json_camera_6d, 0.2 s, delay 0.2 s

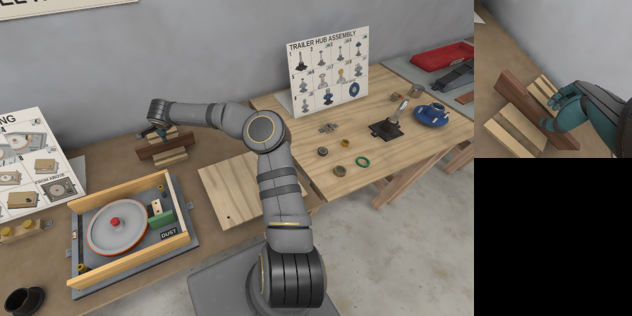R -262 -74 826, 0 63 78, -43 -70 57, 26, tips 13 20 104, 17 58 105, 3 59 105. Base. Camera 1483, 0 -63 -78
{"arm": {"position": [-0.262, -0.074, 0.826], "rotation": [-0.903, 0.333, -0.270, -0.429, -0.701, 0.570], "gripper": 0.026, "thumb": [0.013, 0.020, 0.104], "index": [0.017, 0.058, 0.105], "middle": [0.003, 0.059, 0.105]}, "base": [0.000, 0.000, 0.000]}

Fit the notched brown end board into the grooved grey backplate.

{"arm": {"position": [-0.262, -0.073, 0.829], "rotation": [-0.912, 0.321, -0.256, -0.411, -0.710, 0.572], "gripper": 0.026, "thumb": [0.012, 0.020, 0.104], "index": [0.017, 0.058, 0.105], "middle": [0.003, 0.059, 0.105]}, "base": [0.000, 0.000, 0.000]}
